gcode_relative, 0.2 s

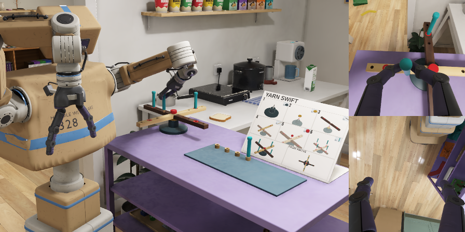R 373 -288 326, 0 0 -100, 0 100 0, 126, tips 0 -74 146, 0 74 147. L 33 612 198, -67 14 -72, 17 99 3, 9, tips 0 12 145, 0 -13 146. Base. Camera 1128 -962 705, -52 80 -30, 83 55 1

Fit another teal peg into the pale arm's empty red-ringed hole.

T2 G91 G1 X-17.5 Y-29.2 Z-1.6 A-0.1 B-0.3 C7.8 S0.0
